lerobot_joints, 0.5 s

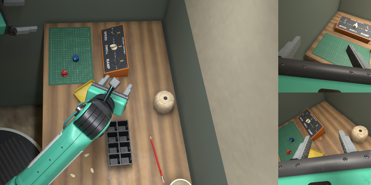R joints -1 12 2 122 -141 66 -25, 562 -214 226, 73 46 -51, 53 -85 0, 65. L joints -17 33 -27 129 -28 -45 -132, 468 208 171, 92 -10 -38, -14 -99 -7, 110. Torso joints 815. Camera 264 -571 1090, 35 31 -89, 80 -59 11
{"right_j1.pos": -1.3, "right_j2.pos": 12.0, "right_j3.pos": 2.3, "right_j4.pos": 121.9, "right_j5.pos": -140.6, "right_j6.pos": 66.3, "right_j7.pos": -25.4, "right_grip.pos": 59, "left_j1.pos": -16.7, "left_j2.pos": 33.2, "left_j3.pos": -27.0, "left_j4.pos": 129.4, "left_j5.pos": -27.7, "left_j6.pos": -44.8, "left_j7.pos": -132.2, "left_grip.pos": 100, "t1.pos": 814.9}

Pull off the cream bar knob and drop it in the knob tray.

{"right_j1.pos": 6.6, "right_j2.pos": 10.1, "right_j3.pos": -11.5, "right_j4.pos": 107.3, "right_j5.pos": -145.6, "right_j6.pos": 59.4, "right_j7.pos": -37.9, "right_grip.pos": 49, "left_j1.pos": -16.8, "left_j2.pos": 33.2, "left_j3.pos": -27.0, "left_j4.pos": 129.3, "left_j5.pos": -27.8, "left_j6.pos": -44.6, "left_j7.pos": -132.2, "left_grip.pos": 100, "t1.pos": 815.6}
